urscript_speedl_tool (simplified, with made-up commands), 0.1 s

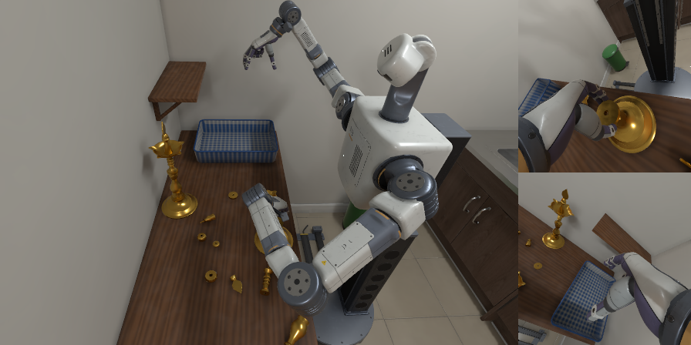R 20 400 1158, 0 100 0, -100 0 -6, 96, tips 15 -12 123, 24 105 124, 6 106 125, -10 40 66, -21 39 60. L 96 810 675, 0 100 0, -67 0 -74, 50, tips 15 -14 124, 23 -80 125, 7 -80 125, -10 -43 56, -22 -42 50. Base. Camera 1721, 2 64 76, 100 -4 0

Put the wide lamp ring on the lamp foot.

right: speedl(in_tool([0.000, 0.000, 0.000, 0.00, 0.00, 0.00]), a=5)
right: rq_move(0)
right: set_thumb([0.000, 0.000, 0.000])
right: set_index([0.000, 0.000, 0.000])
right: set_middle([0.000, 0.000, 0.000])
right: set_ring([0.000, 0.000, 0.000])
right: set_little([0.000, 0.000, 0.000])
left: speedl(in_tool([0.003, 0.010, 0.009, 0.00, 0.00, 0.00]), a=5)
left: rq_move(160)
left: set_thumb([0.000, 0.000, 0.000])
left: set_index([0.000, 0.000, 0.000])
left: set_middle([0.000, 0.000, 0.000])
left: set_ring([0.000, 0.000, 0.000])
left: set_little([0.000, 0.000, 0.000])
set_base([0.000, 0.000, 0.00])
